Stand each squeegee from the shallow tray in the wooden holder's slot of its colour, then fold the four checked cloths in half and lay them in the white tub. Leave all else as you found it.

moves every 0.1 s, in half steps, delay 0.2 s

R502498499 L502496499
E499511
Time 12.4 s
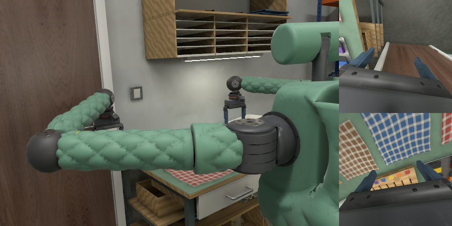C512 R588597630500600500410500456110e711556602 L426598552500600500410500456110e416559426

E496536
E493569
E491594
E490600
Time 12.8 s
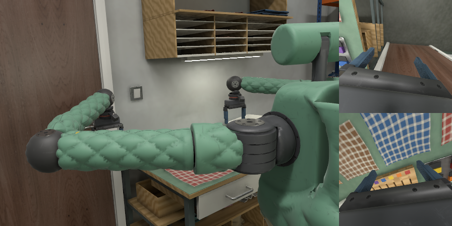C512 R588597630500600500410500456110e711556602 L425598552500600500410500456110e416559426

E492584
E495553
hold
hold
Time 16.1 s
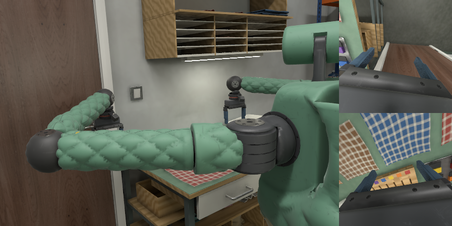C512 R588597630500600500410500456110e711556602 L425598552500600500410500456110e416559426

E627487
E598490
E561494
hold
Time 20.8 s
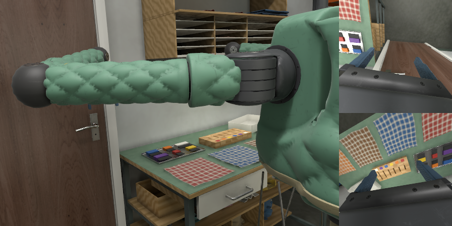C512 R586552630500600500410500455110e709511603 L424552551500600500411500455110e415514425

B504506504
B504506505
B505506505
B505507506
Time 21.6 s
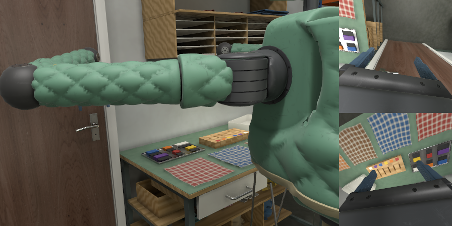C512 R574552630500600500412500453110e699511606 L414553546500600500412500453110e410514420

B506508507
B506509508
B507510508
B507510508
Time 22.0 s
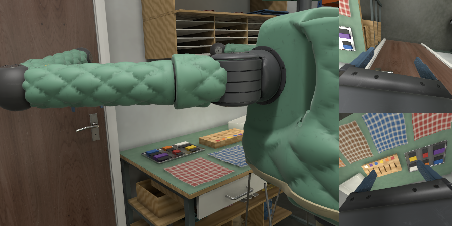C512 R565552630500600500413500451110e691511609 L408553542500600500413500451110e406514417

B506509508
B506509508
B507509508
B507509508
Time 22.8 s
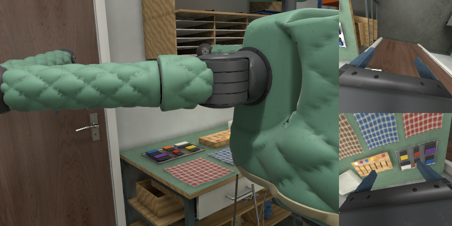C512 R547552629500600500415500447110e673511613 L394553534500600500415500447110e398514408

B505506506
B505506505
B504506505
B503505504
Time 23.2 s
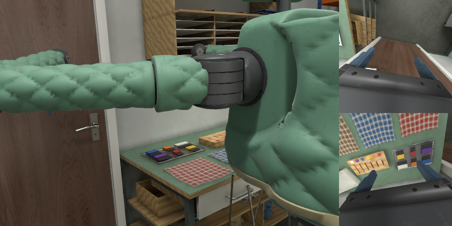C512 R541552628500600500416500445110e666511615 L389553531500600500416500445110e395514405

B503504504
B503504503
B502503503
hold
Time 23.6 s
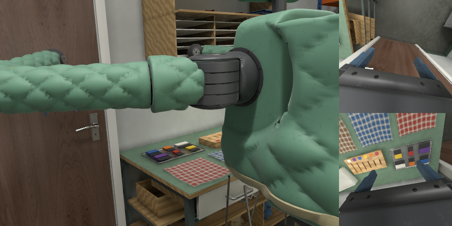C512 R535552628500600500417500444110e662511616 L385553528500600500417500444110e392514402

B501501501
hold
hold
hold
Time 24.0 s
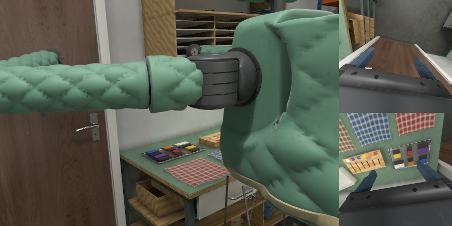C512 R533552628500600500417500444110e659511617 L383552527500600500417500444110e391514401

hold
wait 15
R503500499500498500491
R505504498500496500500
R505512498500494500500
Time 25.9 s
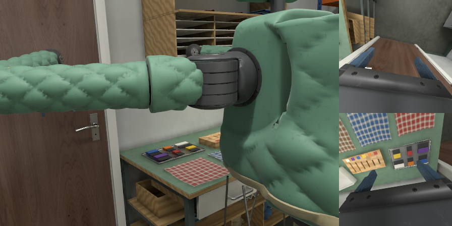C512 R533552628500600500417500444110e659511617 L383553527500600500417500444110e391514401

R505518498500490500500
R506524496500484500500
R506532496500480500500
R506540496500478500500
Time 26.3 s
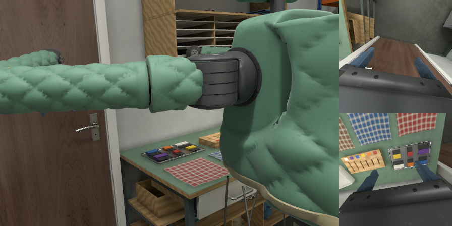C512 R534554627501600500420500440101e659512617 L383553527500600500417500444110e391514401

R505546498499474502500
R505550498499470502500
R507552499500468500500e490522503
R505552498500466500500e490520503 Le497510518
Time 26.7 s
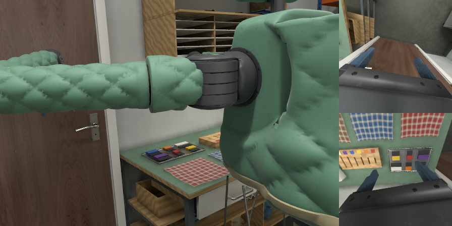C512 R534563627500600500431500428101e660516616 L383553527500600500417500444110e391514401

R504548500500466500500e490520503
R504546500502464501500 Le498496514
R504544502502466501500
R503540503499464502500
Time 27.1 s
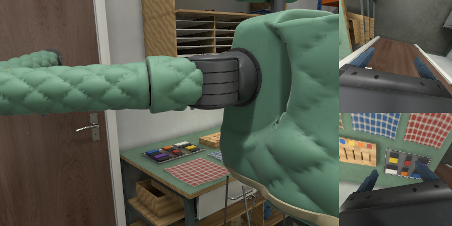C512 R534574627500600500451500413101e661520616 L383552527500600500417500444110e391515402

R503544503500466500500
R502540505500464500500
R500538506500464500500
R498538510500464500500
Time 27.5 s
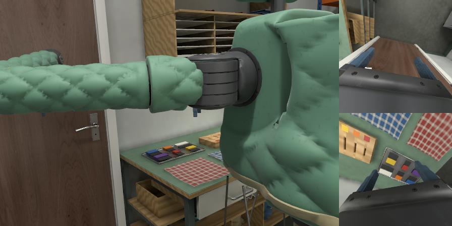C512 R535582627500600500471500404101e661523616 L383553527500600500417500444110e391514401

R498538510500466500500
R497536512500466500500
R497534514499464502500
R496532516499464502500
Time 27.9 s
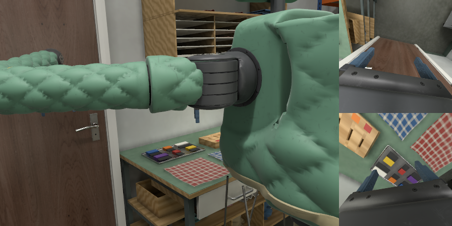C512 R534591629501600500497500400101e660527616 L383553527500600500417500444110e391514401

R495532517502464501500
R494530519502466501500
R492528519500466500500
R494526521500466500500e474510505
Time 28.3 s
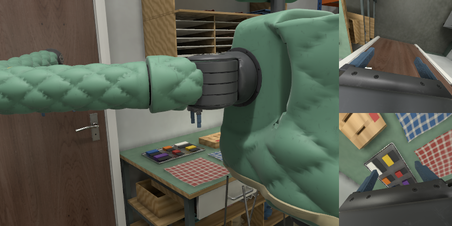C512 R532600633500600500526500403101e658530616 L383553527500600500417500444110e391514401

R492524520500466500500e474508505
R492520520502468501500e470510505
R492518519500472500500e472514504
R495514517500476500500e472512504
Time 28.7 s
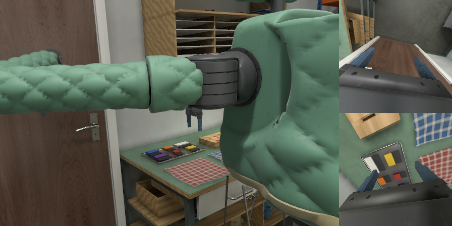C512 R530606637500600500549500413101e655532617 L383553527500600500417500444110e391514401

R496510516500480500500e477508504
R497506512502484501500e477506504
R498504510501488503500
R498502506499492502500
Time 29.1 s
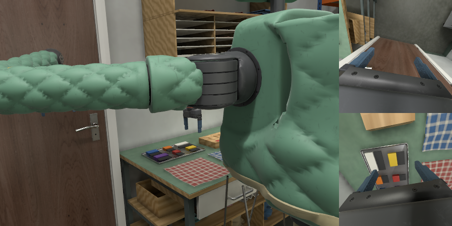C512 R529609641501600500564500423101e652533617 L383553527500600500417500444110e391514401

R501500503500494500500
hold
hold
hold
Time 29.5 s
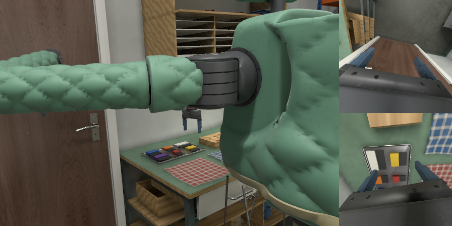C512 R528610642500600500569500428101e651533618 L383553527500600500417500444110e391514401

hold
R503496499
R504494500
hold
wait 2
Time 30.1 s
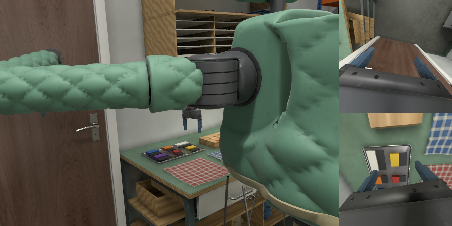C512 R528610642500600500570500428101e651533618 L383553527500600500417500444110e391514401

R503500499500498500496
R500500500497496501500
R499500502497492501500
R498502506496488500500
R495504507494484500500
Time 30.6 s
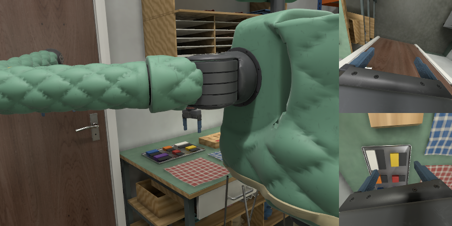C512 R528610643500600499571500430097e651533618 L383553527500600500417500444110e391514401

R492506510493480501500
R491506511492474503500
R490508513490470503500
R488510513488468502500
